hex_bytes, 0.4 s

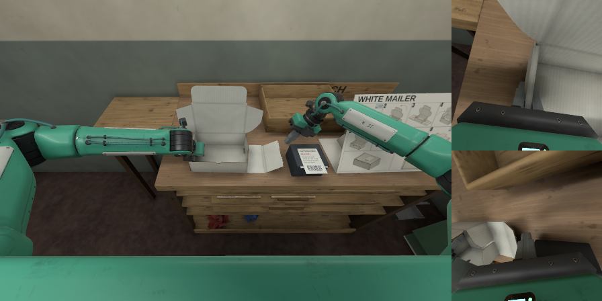R 265 534 494, -42 91 0, 91 42 -1, 0. L -136 568 454, 1 87 49, 100 0 -2, 10. Base. Head 0 50. Camera 590, 0 77 64, 100 0 0

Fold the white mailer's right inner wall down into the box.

8077AE8D9809789852FED8008007FF800800800E94800800800800800
